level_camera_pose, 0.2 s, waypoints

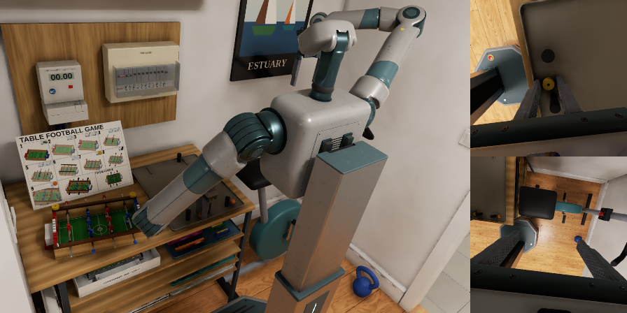R 388 527 1528, 0 100 0, 82 0 57, 128. L -4 1040 1157, 0 100 1, -58 -1 81, 36. Base. Camera 1903, 7 53 84, 99 -14 0
R597632632500600500582500557128 L499760539500600501442499581036 B500500500

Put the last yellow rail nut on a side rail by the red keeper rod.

L499761539500600500442500581036
